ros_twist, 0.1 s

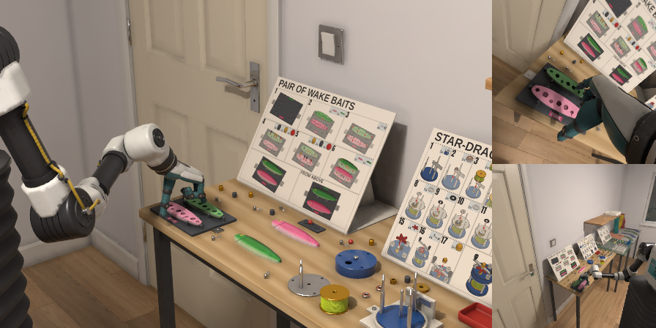R 460 -380 45, 2 3 -100, 78 -62 0, 71, tips 15 -12 123, 15 105 124, 7 43 74, -10 40 66, -21 39 60. Base. Camera -1149 -928 837, 90 22 -38, 23 -97 -2

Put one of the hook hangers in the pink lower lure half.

twist: {linear: {x: -0.042, y: 0.039, z: 0.074}, angular: {x: 0.00, y: 0.00, z: 0.00}}
gripper: {position: 0.056}
thumb: {thumb_x: 0.000, thumb_y: 0.152, thumb_z: 0.008}
index: {index_x: -0.001, index_y: -0.172, index_z: 0.001}
middle: {middle_x: 0.000, middle_y: 0.000, middle_z: 0.000}
ring: {ring_x: 0.000, ring_y: 0.000, ring_z: 0.000}
little: {little_x: 0.000, little_y: 0.000, little_z: 0.000}
cmd_vel: {linear: {x: 0.000, y: 0.000}, angular: {z: 0.00}}
